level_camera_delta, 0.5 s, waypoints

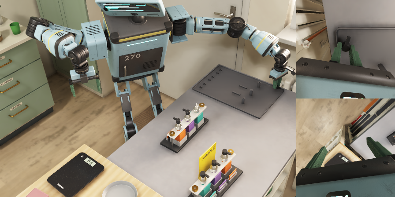R -363 1038 1359, 0 100 0, 95 0 30, 110. L 693 1325 1698, 1 100 1, -81 1 -59, 22. Base. Camera 1362, -4 63 78, 100 6 0

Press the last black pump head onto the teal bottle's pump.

R500500500 L397451444500567501478 B500500500
